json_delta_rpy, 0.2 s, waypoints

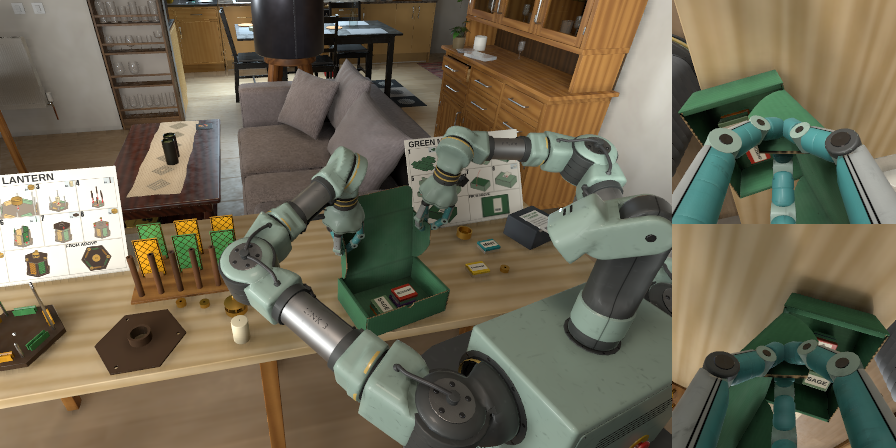R 545 -119 992, 19 8 -98, -94 30 -16, 0, tips 0 -7 146, 6 3 146, -9 5 146. L 544 120 992, 19 -8 -98, 94 31 16, 0, tips 0 6 147, 6 -4 146, -9 -6 146. Base. Camera -181 480 1605, 75 -35 -56, -42 -91 1

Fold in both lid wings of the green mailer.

{"right": {"position": {"x": -2.4, "y": 15.9, "z": 0.7}, "rotation": {"roll": -2.6, "pitch": -0.7, "yaw": -19.5}, "thumb": {"thumb_x": 0.0, "thumb_y": 11.3, "thumb_z": -6.3}, "index": {"index_x": -15.4, "index_y": -7.4, "index_z": -10.4}, "middle": {"middle_x": 16.1, "middle_y": -9.8, "middle_z": -11.0}}, "left": {"position": {"x": -2.3, "y": -16.5, "z": 0.6}, "rotation": {"roll": 2.9, "pitch": -0.5, "yaw": 19.5}, "grip": 0.02, "thumb": {"thumb_x": 0.0, "thumb_y": -13.2, "thumb_z": -7.4}, "index": {"index_x": -16.5, "index_y": 8.3, "index_z": -11.5}, "middle": {"middle_x": 14.9, "middle_y": 12.1, "middle_z": -10.3}}}
